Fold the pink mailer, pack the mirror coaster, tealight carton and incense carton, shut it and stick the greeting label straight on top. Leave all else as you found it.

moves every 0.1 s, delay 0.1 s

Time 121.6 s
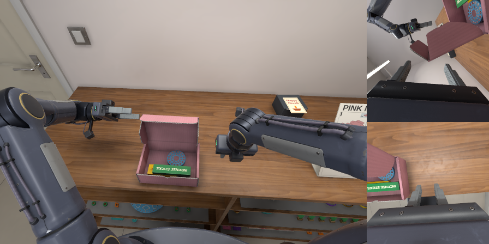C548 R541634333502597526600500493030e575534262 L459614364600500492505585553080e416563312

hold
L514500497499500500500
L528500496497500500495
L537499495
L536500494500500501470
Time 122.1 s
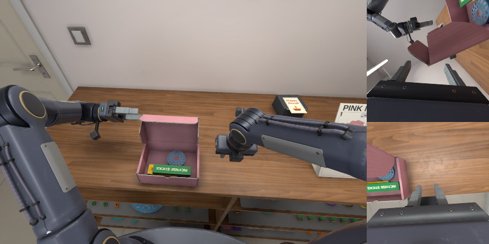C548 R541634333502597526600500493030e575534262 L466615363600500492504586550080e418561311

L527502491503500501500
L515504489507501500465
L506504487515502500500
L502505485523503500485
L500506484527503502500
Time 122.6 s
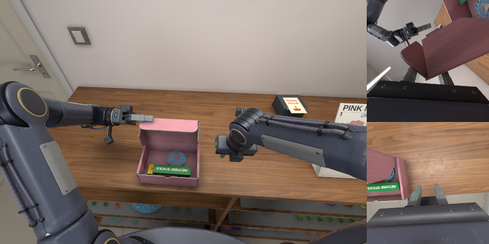C548 R540634333502597526600500493030e575534262 L477616358600501491505576564042e421558310

L499507483528504504496
L499509478531505505500
L499513474534505507500
L499516473535504510500
L499519473535502511500
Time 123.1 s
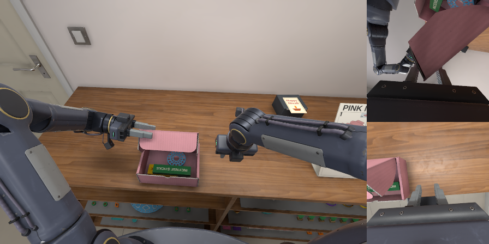C548 R541634333502597526600500493030e575534263 L476621347598517488507529596038e419554304

L499521474535501511497
L499523477533500511508
L499524480529499511500
L499524483526497510500
L499521486522497507500
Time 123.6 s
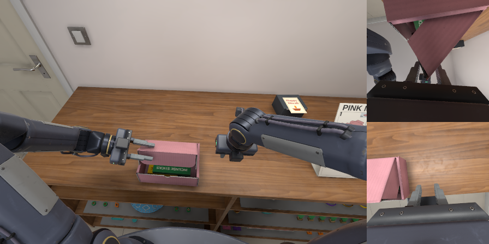C548 R540634333502597526600500493030e575534263 L476633335592538506507469595037e418546290

L499519489519498504507
L500517491514500502500
L500515493508500501500
L500509494494500501500
L500504494481500501500
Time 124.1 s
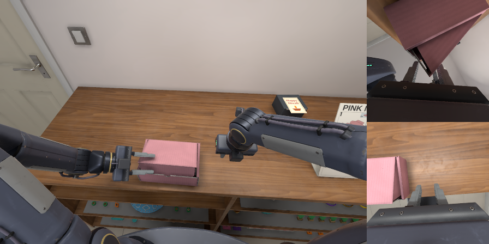C548 R541634333502597526600500493030e575534263 L476643330590540518506447585044e415547289

L500503495478501502500
L500507495479500502500
L500510496481500502500
L500511497482500502500
L500510498485500501500
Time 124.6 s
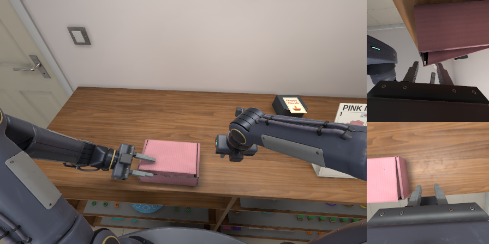C548 R540634333502597526600500493030e575534263 L475647328588547501508484598044e417548294

L501509499490500501500
L501507499495500501500
L500503499
L498496499500500500500
L496489499
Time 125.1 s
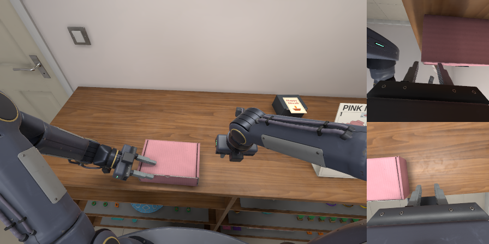C548 R540634333502597526600500493030e575534262 L475650327588547495508497600044e418551299

L490479496
L485472493
L490481494
L497493498
hold
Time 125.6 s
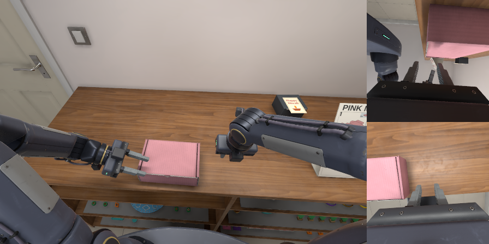C548 R540634333502597526600500493030e575534263 L470641326588547495507496600044e419545290

hold
L501479502500500500492
L501459506
L501454507
L501457507
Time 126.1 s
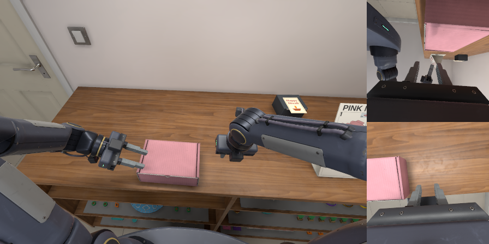C548 R540634333502597526600500493030e575534263 L470630328588548495507497600036e421542283

L501473504
L501491500
hold
hold
hold
hold
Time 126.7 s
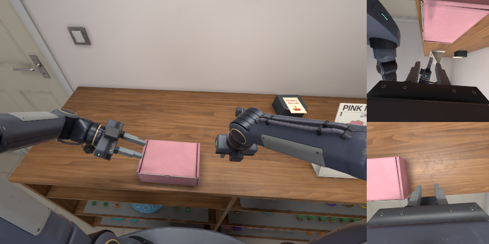C548 R541634333502597526600500493030e575534263 L470620330588547495508497600036e422539276

hold
B500498496
B498492485
B496483470
B494474456
B493468443
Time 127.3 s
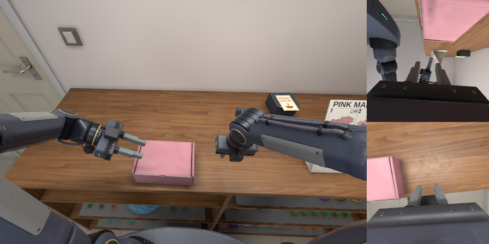C548 R541634333502597526600500493030e576534262 L471620330588547495507497600036e423539275

B491464435
B490462432
R499499498 B490462433
B491465438
B493469445
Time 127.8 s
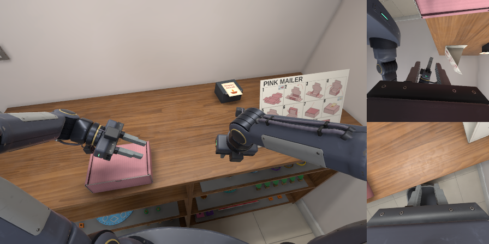C548 R540634333502597526600500493030e575534262 L470620329588547495508497600036e422539275

B495476457
B497484471
B498493487
hold
hold
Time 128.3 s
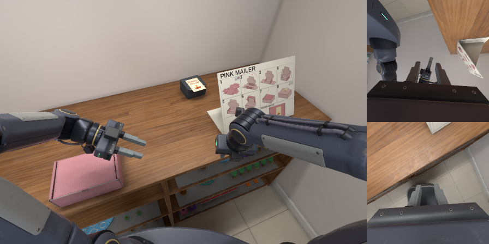C548 R540634333501597526600501493030e574534263 L470620330588548495508497600036e421539276

hold
hold
hold
hold
hold
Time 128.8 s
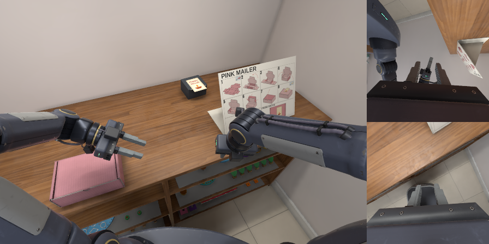C548 R540634333502597526600500493030e575534263 L470620330588547495507497600036e422539276

hold
L500501501502501501500
L501504505505501502500
L501507511508502503500
L501510515511504504500
L501513520515505506500
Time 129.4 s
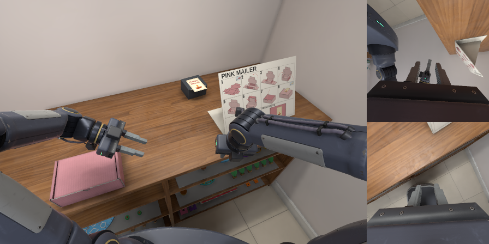C548 R540634333502597526600500493030e575534263 L470623334586551497511488599036e422539277

L502516525519506508500
L503518529522508509500
L503519533524510511500e506505520
L504520538527511512500e508506522
L505521542529513514500e508508523
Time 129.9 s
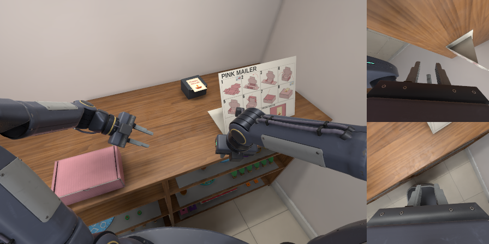C548 R540634333502597526600500493030e575534262 L472633350577564507531454583036e423542287

L506521546531515516500e509509525
L508520549532516517500e511510526
L510519552534518519500e513511527
L513517553535519521500e515512527
L516514554536521523500e518513527
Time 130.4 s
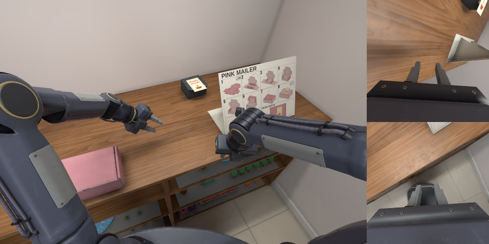C548 R540634333502597526600500493030e575534262 L476644377560575528569434531036e429548301

L518511553535521524500e520514526
L520508553535521526500e522516526
L523504551535520528500e524517524
L525501547533519529500e525517522
L526498542531518529500e526518521
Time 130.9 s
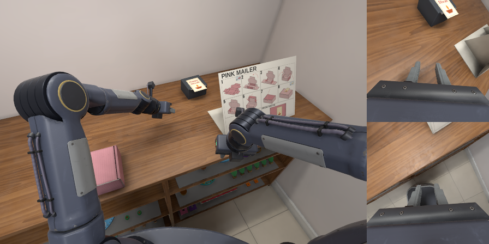C548 R540634333502597526600500493030e575534262 L487650406540572557591477465036e440556316

L529495540531518530500e527519519
L530493535529516529500
L530492530528513531500e528520516
L529490524526511529500e527519513
L527489519524509528500e526518511
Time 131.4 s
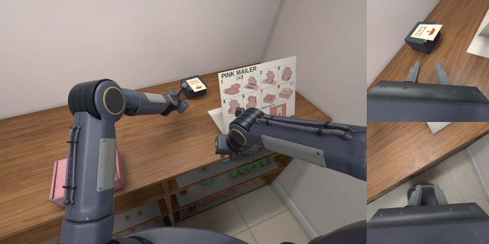C548 R540634333502597526600500493030e575534262 L503647426526552581569549446036e455566325

L526489515522507526500e524518509
L525489511519506524500e522517507
L521491507516504521500e520515505
L519491504514502518500e518514504
L516492503512501516500e516513503
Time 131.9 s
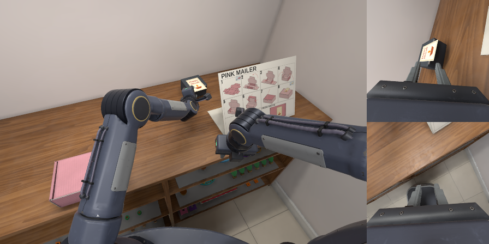C548 R540634333502597526600500493030e575534262 L516642433517530594530589466036e467575329

L512493501510501514500e513510502
L510494500508501511500e510508502
L507495499506500507500e507506501
L504497499504500504500e505505501
Le502503501
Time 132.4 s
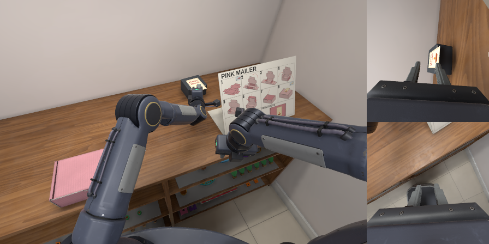C548 R540634333501597526600500493030e575534262 L522640434513518597509598480036e474579330

hold
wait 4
L499499498
hold
L499499499
hold
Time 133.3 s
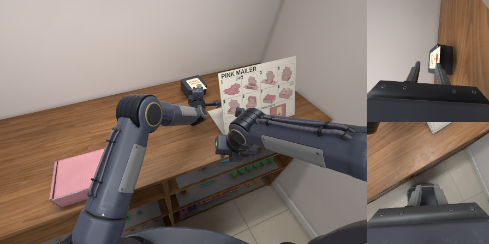C548 R540634333502597526600500493030e575534262 L522639434513518598509598481036e474580330

hold
L500509503
L500523509500500501500
L500528514
L502522518
L502512520
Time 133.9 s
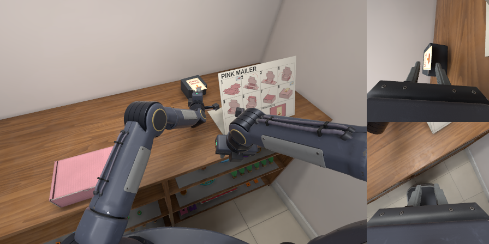C548 R540634333502597526600500493030e575534262 L523649439513518598508598481036e476588333

L502507521500500500464
L502502517
L501500511
L500498505
hold
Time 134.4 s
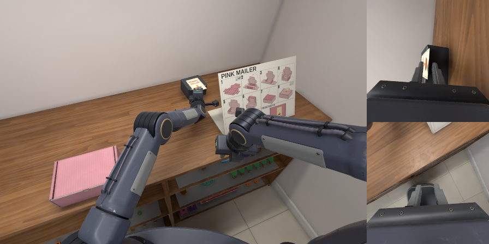C548 R540634332502597526600500493030e575534262 L524652448513518598508598481013e480599335

hold
L500504499
hold
hold
L501504496
L503503492
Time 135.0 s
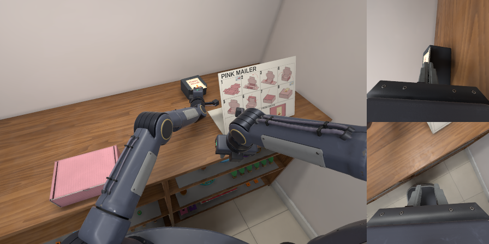C548 R540634333502597526600500493030e575534263 L524651449512517598508598482000e480600335

L505499485
L506494478
L504486474e493474495
L500481476
L496479476
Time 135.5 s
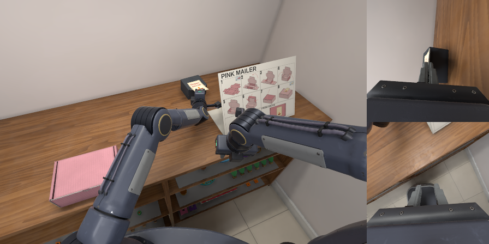C548 R540634332501597526600500493030e575534262 L526648441513518598508598481000e479592334

L491476475
L484470477
L481468482
L487479490
hold
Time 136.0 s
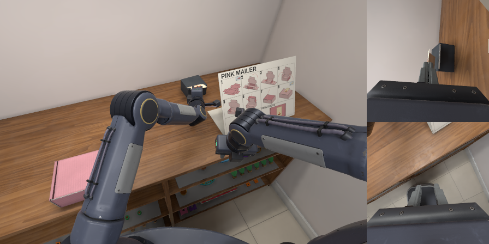C548 R540634333501597526600500493030e575534262 L520634429513518598508598481000e472573328

hold
L500499499
hold
hold
L499498499
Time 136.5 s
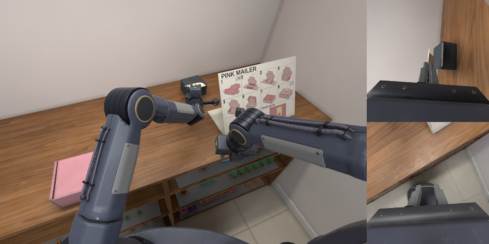C548 R540634333502597526600500493030e575534262 L519632428513518598508598481000e471571327

hold
hold
hold
L500499499 B498501504
B491504515
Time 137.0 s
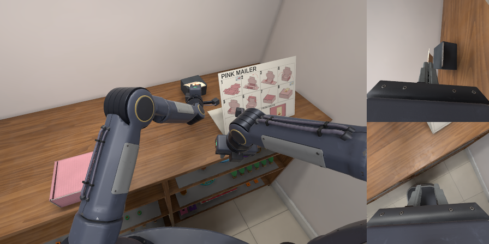C548 R540634333502597526600500493030e575534262 L519632428513518598508598481000e471571327

B481509529
B471513544
B464516555
B459518564
B458519566
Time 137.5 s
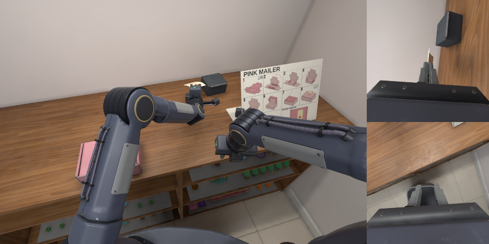C548 R540634332501597526600500493030e575534261 L519632428512518598508598481000e470571326

B457519568
B460517563
B465515555
B472512544
B482508529
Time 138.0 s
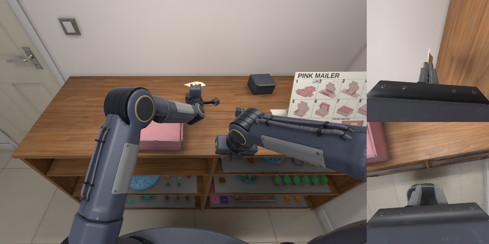C548 R540634333502597526600500493030e575534263 L519632429513518598508598481000e471571327

B492504514
hold
hold
hold
hold
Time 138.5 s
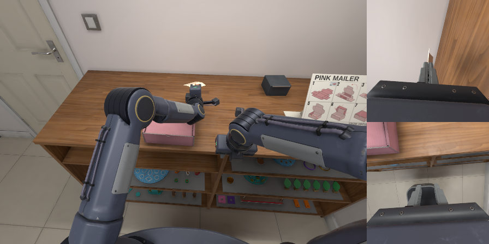C548 R540634333502597526600500493030e574534262 L519633429513518597508598481000e471572326

hold
hold
L493493477502504500500
R497500503500499500494 L486487455504509500500
R483500521502495500500 L482483446505511500500e466470483
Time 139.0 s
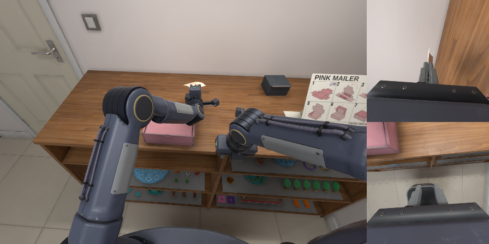C548 R540634332501597526600500493030e575534262 L518631425515517597507598482000e469569325

R470501543504490501500 L483485447504511501500e466474483
R464502553505488501500 L484486449504510501500e469477482
R464502554506487501500 L484486449504510500500
R463502554506487501500 L482489447505512500500
R463502553506487502500 L479496449506513501500
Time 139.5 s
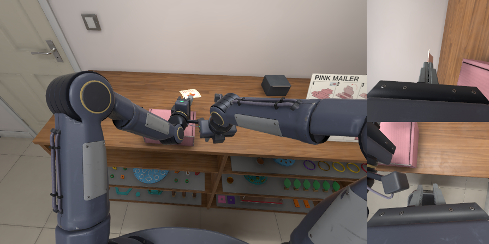C548 R526635354495595532599501511024e565537280 L509624396534510594503599488000e452554315

R463501553506487502500 L475513462506513501500
R464501554506487501500 L472529474505513500500
R464502554505488501500 L471540487505512500500
R464502553505488502500 L474541493505510500500
R464497557507488503500 L485531492501507501500
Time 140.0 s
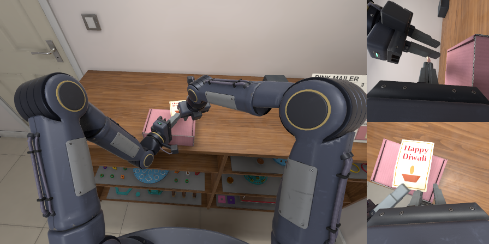C548 R506638383486592536594501535025e555550304 L495632380554500584501600499000e438559318

R469493555508490503500 L498512490
R482499527504494501500
R495499507502498501500
hold
hold
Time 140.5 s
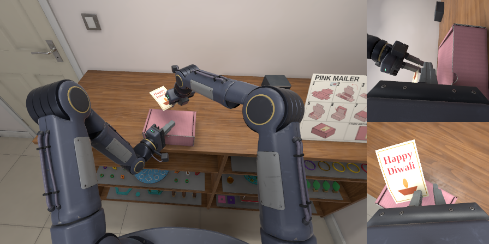C548 R493638403477589540587500549024e548564316 L492640377559500581500600500000e436565322

R501499500
hold
hold
hold
hold
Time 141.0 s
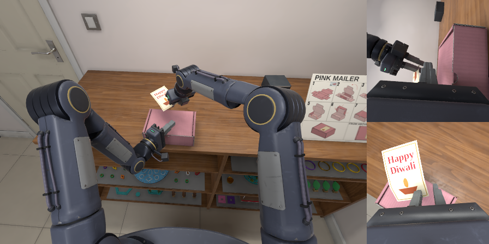C548 R493638403477588541587500549024e548564316 L491640378559500581500600500000e436565322

R503500494495507500500 L496497500500500500530
R506501489491513499500 L491494501
R505502487490515499500 L489493502
R505502487489516500500 L489493502
R506502488489516500500 L490494502
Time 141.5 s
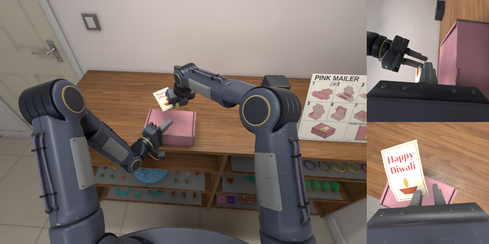C548 R495638400483593534594504534024e545563316 L488638378559500581500600500000e434563320

R506502488489516499500 L490494503
R506502487489516499500 L490494502
R506502487489515499500 L490493502
R506501487489515499500 L490493502
R505501487489515500500 L491494502
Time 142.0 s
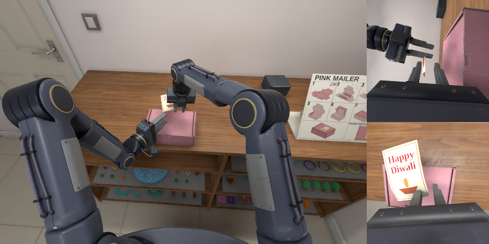C548 R498640394493598517600507503024e541566317 L482635380559500581500600500030e430561317

R505502487489515500500 L495496501
R505501488490515499500
R504500492494509499500
hold
hold
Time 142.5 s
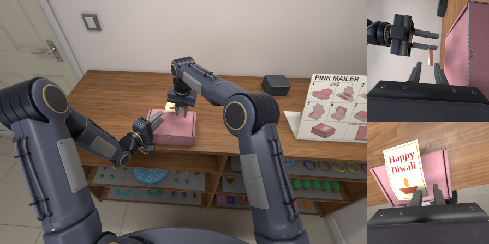C548 R500641388496600501597504476024e538569319 L480634381559500581500600500030e429559315

hold
hold
hold
hold
hold
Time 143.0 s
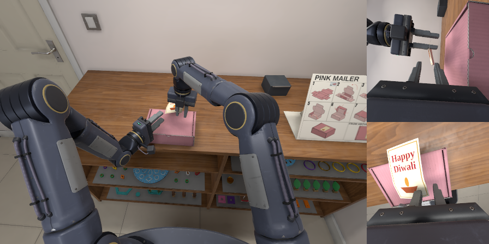C548 R500641388496600501597504476024e538569319 L480634381559500581500600500030e429559315

hold
hold
hold
R501492499 L500496499500500500508
R501486499 L500492500
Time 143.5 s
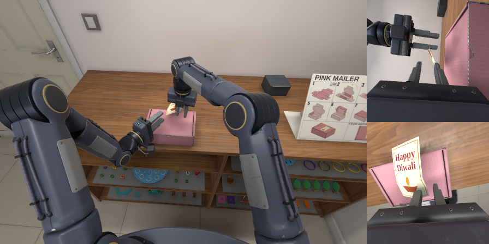C548 R500641388496600501597504476024e538569319 L480634381559500581500600500030e429559315

R500483499 L502489502
R500485498 L505489505
R501490499 L510493511
L514498517
R501500499 L516499520
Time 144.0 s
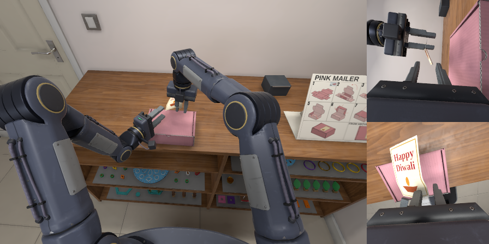C548 R500634388496600501597504476024e538568318 L482630384559500581500600500038e430557313

L515499518500500500462
L509498509
L503497502
L500495499
L500494499
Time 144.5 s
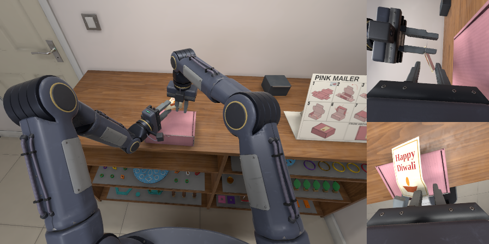C548 R500634388496600501597504476024e538568318 L487629392559500580500600500028e434559316

L501495499
hold
L501500499500500501500
hold
hold
